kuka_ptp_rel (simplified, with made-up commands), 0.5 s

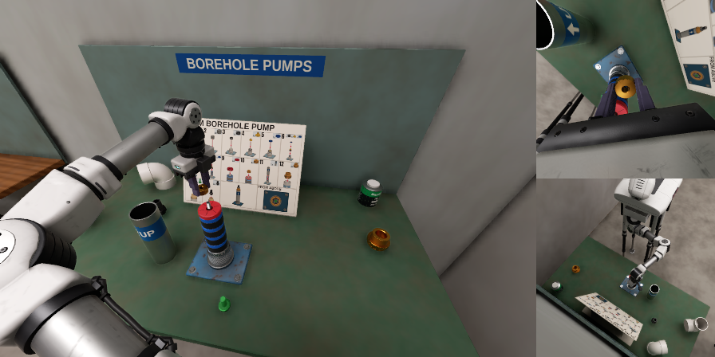R joints -74 105 80 90 76 99 -84, 715 248 264, 1 1 -100, 91 -40 0, 32. Torso joints 686. Base. Head 5 36. Camera 257 8 646, 80 7 -59, 9 -100 0

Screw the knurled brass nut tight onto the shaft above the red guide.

PTP_REL {A1 -7.06, A2 4.37, A3 -4.50, A4 12.09, A5 -6.92, A6 -0.36, A7 -19.63}
GRIP(22.5)
